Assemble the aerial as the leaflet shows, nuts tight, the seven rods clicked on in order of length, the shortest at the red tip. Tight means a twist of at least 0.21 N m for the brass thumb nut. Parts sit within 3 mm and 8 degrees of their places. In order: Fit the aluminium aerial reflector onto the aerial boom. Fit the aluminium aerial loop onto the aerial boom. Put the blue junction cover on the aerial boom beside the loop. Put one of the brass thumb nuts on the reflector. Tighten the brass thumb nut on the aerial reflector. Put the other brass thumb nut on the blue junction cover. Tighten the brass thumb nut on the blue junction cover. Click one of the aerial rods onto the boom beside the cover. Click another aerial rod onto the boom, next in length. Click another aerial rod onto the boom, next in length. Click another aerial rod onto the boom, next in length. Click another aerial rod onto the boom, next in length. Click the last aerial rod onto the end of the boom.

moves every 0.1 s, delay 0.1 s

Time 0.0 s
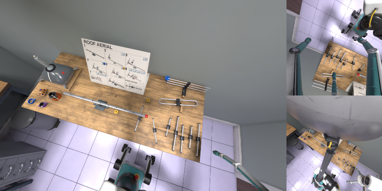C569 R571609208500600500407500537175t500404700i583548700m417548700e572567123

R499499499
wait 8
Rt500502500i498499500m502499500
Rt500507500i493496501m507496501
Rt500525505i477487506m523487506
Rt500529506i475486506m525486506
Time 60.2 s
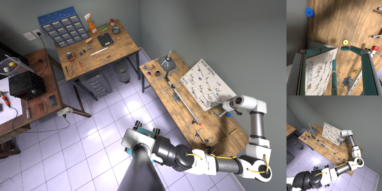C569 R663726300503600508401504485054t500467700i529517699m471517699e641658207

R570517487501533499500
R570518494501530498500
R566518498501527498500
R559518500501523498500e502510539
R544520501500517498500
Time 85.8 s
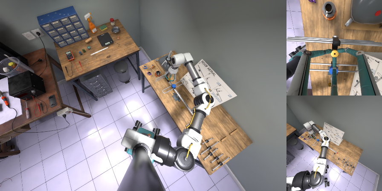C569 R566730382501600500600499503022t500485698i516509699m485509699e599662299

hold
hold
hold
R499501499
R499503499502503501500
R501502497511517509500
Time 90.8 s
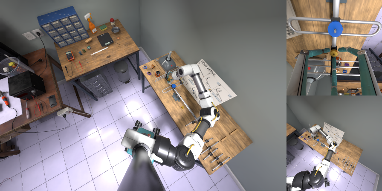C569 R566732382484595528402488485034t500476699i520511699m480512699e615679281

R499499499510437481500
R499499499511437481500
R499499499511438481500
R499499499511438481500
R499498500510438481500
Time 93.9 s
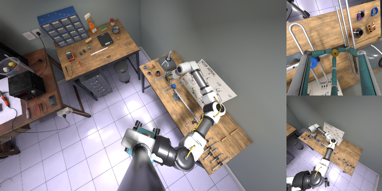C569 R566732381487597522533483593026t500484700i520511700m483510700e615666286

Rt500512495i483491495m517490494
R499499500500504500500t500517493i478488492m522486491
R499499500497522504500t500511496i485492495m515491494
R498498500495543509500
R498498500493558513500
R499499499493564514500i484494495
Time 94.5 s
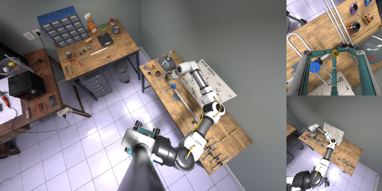C569 R566732381488597522562490578023t500485699i519509699m485509699e614666286

R499499499492565515500i484495495m513490495
R499499499492565515500
R499499499492565515500t500513495i482495494
R500499499492565514500t500512496i483496495m511491496
R500499499492565514500t500514495i481496494m513490495
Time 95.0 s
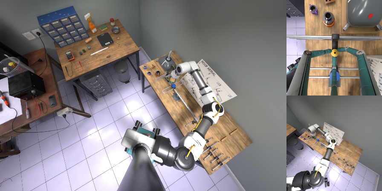C569 R566732382488597522598515490022t500484699i519508699m486508698e614668286

R500499499492565515500t500516494i479495493m515489494
R501499498492565515500t500518493i478493492m517488493
R500499498492565515500i480493493
R500499497492564515500i481493494
R500499497492564515500i483493495m519490493
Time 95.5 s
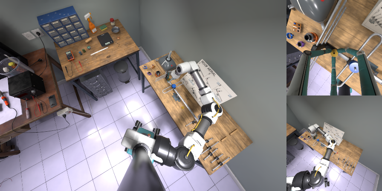C569 R566733382488597522539525412022t500483699i515509698m484506699e614670285

R500498497492565515500
R499498497491565515500i484492495
R499498497491565515500i485491495
R499499497491564515500
R499499497492564514500i486490496m521490492
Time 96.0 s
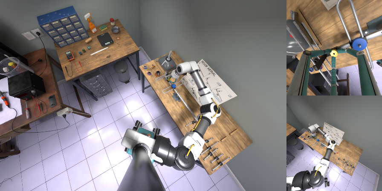C569 R566732382488597522442511419022t500483699i514510697m483507700e613673285

R498499497492565514500
R498499497492565515500i488488495m523488490
R498499497492565515500e496513499
R497499497492564515500
R497499497492564515500
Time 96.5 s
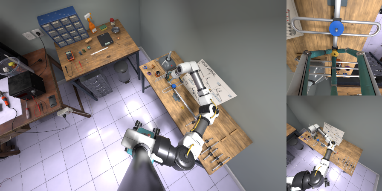C569 R567732382488597522401487505022t500485698i515510698m483509700e612676285

R497499497492564515500t499516495i485488494m522485490
R497499498492561514500
R497499498495543510500
hold
Rt499514496i482488493m521483490
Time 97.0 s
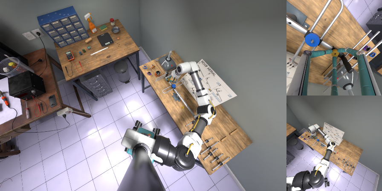C569 R567733382488597522443475579022t500486698i517509699m485510700e610680286

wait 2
Rt500507498i491494497m511491496
Rt500501500i501500500m501500500
Rt500499500m499501500
Rt500498500i501501500m499501500
Rt500498500i502501500m499500500
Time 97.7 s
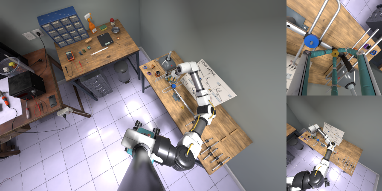C569 R566732382488597522445475580025t500485698i518510700m483511700e610681286

Rt500498500i503502500m499501500
Rt500497500i502501500m498501499
Rm498501499
Rt500498500m498501499
Rt500497501m499500500
R499499499503489498500t500497501
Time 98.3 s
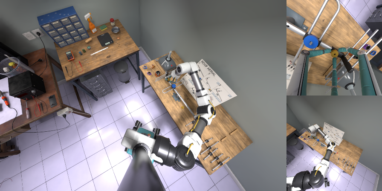C569 R566733382488597522445475580032t500480698i521512700m480513699e610681286

R499498499510469495500t500497501
R500498499514451491500
R500498499514441487500
R499499499512439484500
R498499500511438482500
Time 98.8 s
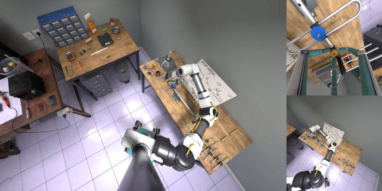C569 R566732382484595528412473540035t500476699i521512700m479513700e614681282

R498498500510438481500
R499498500510438481500
R499499499510438481500
R499499499511438481500
R499499499511438481500
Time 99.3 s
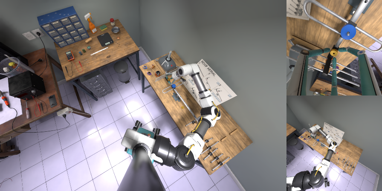C569 R566732382484595528415501447035t500476699i521512700m479512700e615677282

R499499499511438481500
R499499500510438481500
R499499500510438481500
R498498500510438482500
R498499499510438482500
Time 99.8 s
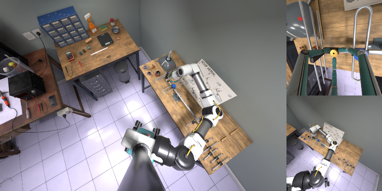C569 R566732382485595528498528404035t500476699i521512700m479512700e616674282

R499498499511439482500
R499499499511439481500
R499499499511438481500
R498499499510438481500
R499499499510438481500
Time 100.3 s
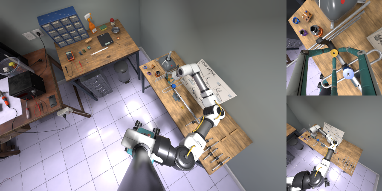C569 R566732382485595529582528451035t500476699i521512700m479512700e617671282

R499498499510438482500
R499498500510438482500
R499499500510438481500
R498499500508438481500
R498499501504438480500
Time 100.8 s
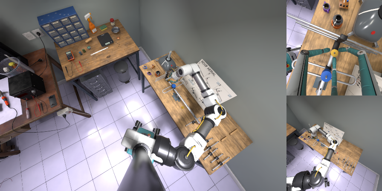C569 R566732382484595528590502543035t500476699i521512700m479512700e617669282

R498499501501450483500
R497499501499470490500
R498500499499488496500
Ri501501500
hold
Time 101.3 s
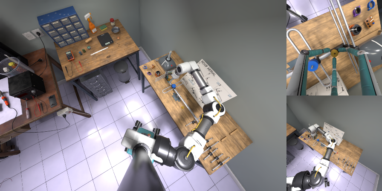C569 R566733382488597522544486588034t500476699i520511699m479512700e614666286

hold
hold
R499498500t500504500i496498500m504497500
hold
Rt500504500i496498500m504497500
Rt500504500i496497500m504497500
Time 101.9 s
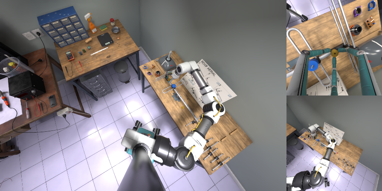C569 R566733382488597522544486589028t500480699i518510699m482510700e614666286

Rt500504500i500499500m505497500
Rt500499500i499499499m501499499
Rt500505498i491495497m509495497
Rt500511496i484491494m515492494
R498499499499511502500i484491494m515491494
R498499499496532507500t500511497i484492494m515491494
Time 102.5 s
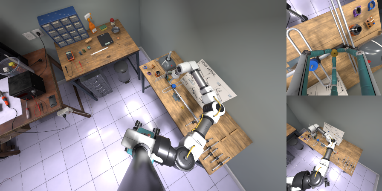C569 R566733382488597522545486588023t500483699i516509699m485509699e614666286

R498499499494551511500
R498499499493560514500i483492494m515490494
R498498499493563514500i482492493
R499498499492563514500t500512496i481491493m516489494
R498499500492563514500t500514495i479491492m516488493
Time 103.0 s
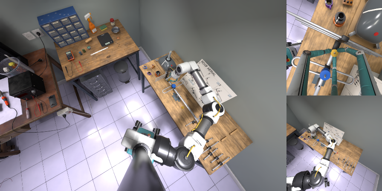C569 R566733382488597522595505530022t500483699i517508699m486509699e614667286

R499499499492563515500
R499499499492564515500i478492492m517487493
R499499499492564514500t500515495
R499499499492563514500m517487493
R499499499493563514500
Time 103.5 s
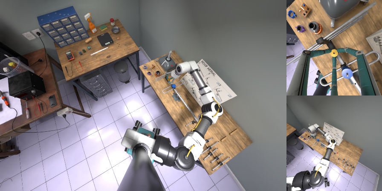C569 R566733382488597521574523437022t500482699i516508698m486509698e613669286

R499499499493563514500t500516494i479492493m518487493
R499498499492564514500
R498498499492564515500
R498498499493563515500i482491494
R498498499493563514500
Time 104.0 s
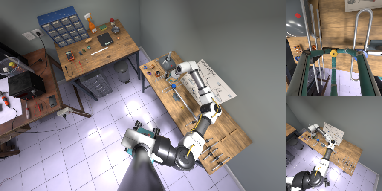C569 R566733382488597521484519403022t500482699i514509698m484507699e613671286

R498498499492563514500i483490494m521488491
R498499499492563514500
R498499499493563515500
R498499499493563515500i483489494m522488491
R499499499493564515500
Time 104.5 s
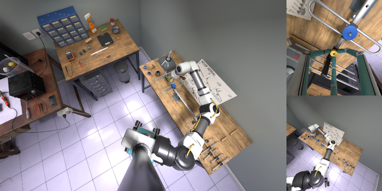C569 R566733382488597522409498459022t500483698i514509698m484508700e612674286

R498499499492563514500
R498499499492563514500
R498499499492563514500
R498499499492564515500t500514496i482489493m522485490
R498499499494552512500
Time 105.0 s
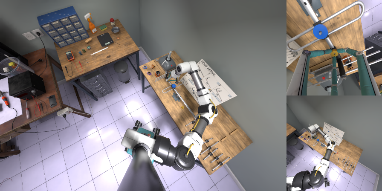C569 R566733382488597522418478553022t500484697i515509699m485510700e611677286

R498499499497531507500
R498499499499512503500
hold
Ri480489492
hold
